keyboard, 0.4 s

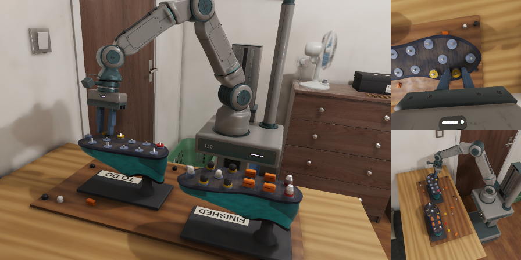R -263 329 817, -6 98 -20, -95 1 31, 27. Base. Camera 1334, 2 36 93, 100 -6 0

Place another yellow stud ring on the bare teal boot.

> d32 r37 w1 i2 q1 l1
